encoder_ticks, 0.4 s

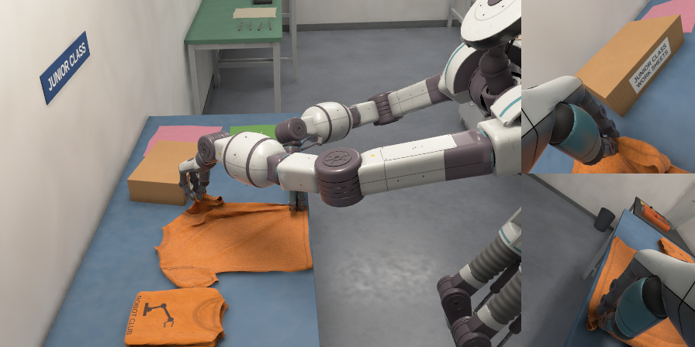R joints 61 48 -43 104 89 -71 -51, 629 -161 827, 0 7 -100, 4 100 7, 0, tips 20 46 153, 32 59 154, 6 60 154. L joints 105 5 -88 50 72 -46 14, 959 -152 892, 2 -1 -100, -82 58 -2, 0, tips 20 -46 154, 32 -63 155, 6 -62 154. Torso joints 455. Base. Camera 687 1425 1892, 3 -86 -51, -100 -2 -4
2744,2590,1556,3231,3063,1239,1464,0,20,46,153,32,59,154,6,60,154,3238,2110,1043,2621,2873,1527,2206,0,20,-46,154,32,-63,155,6,-62,154,455,0,0,2048

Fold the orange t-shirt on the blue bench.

2744,2595,1558,3237,3065,1237,1466,0,24,73,143,28,43,147,7,52,150,3242,2092,1030,2618,2856,1562,2236,0,24,-75,142,28,-43,146,7,-56,151,454,0,0,2048
